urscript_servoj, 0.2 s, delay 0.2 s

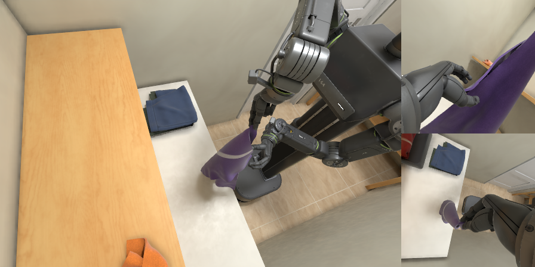R joints 132 -4 -127 68 144 -80 169, 526 62 560, 27 51 -82, -39 -72 -57, 0, tips 8 32 105, 19 39 104, 6 42 107, -8 36 47, -18 35 43. L joints -7 -1 -38 109 -90 -71 152, 472 98 346, 99 -3 -13, -6 -98 -17, 39, tips 13 -13 105, 20 -65 106, 6 -65 105, -9 -34 55, -18 -33 50. Torso joints 945. Base. Camera 809 244 980, -27 -40 -87, -93 33 14
servoj([2.3054, -0.0623, -2.2138, 1.1947, 2.5172, -1.4048, 2.9563]) # right
rq_move(255) # right
set_thumb([0.008, 0.032, 0.105]) # right
set_index([0.019, 0.039, 0.104]) # right
set_middle([0.006, 0.042, 0.107]) # right
set_ring([-0.008, 0.036, 0.047]) # right
set_little([-0.018, 0.035, 0.043]) # right
servoj([-0.1157, -0.0259, -0.6635, 1.8992, -1.5769, -1.2468, 2.6557]) # left
rq_move(131) # left
set_thumb([0.013, -0.013, 0.105]) # left
set_index([0.020, -0.065, 0.106]) # left
set_middle([0.006, -0.065, 0.105]) # left
set_ring([-0.009, -0.034, 0.055]) # left
set_little([-0.018, -0.033, 0.050]) # left
set_torso([0.945])
set_base([0.000, 0.000, 0.0000])

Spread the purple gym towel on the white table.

servoj([2.3060, -0.0617, -2.2136, 1.1958, 2.5173, -1.4041, 2.9568]) # right
set_thumb([0.020, 0.077, 0.075]) # right
set_index([0.013, 0.020, 0.094]) # right
set_middle([0.002, 0.019, 0.090]) # right
set_ring([-0.008, 0.035, 0.047]) # right
servoj([-0.1152, -0.0263, -0.6631, 1.8994, -1.5760, -1.2465, 2.6543]) # left
rq_move(177) # left
set_thumb([0.013, -0.021, 0.105]) # left
set_index([0.020, -0.056, 0.106]) # left
set_middle([0.005, -0.057, 0.105]) # left
set_little([-0.017, -0.033, 0.050]) # left
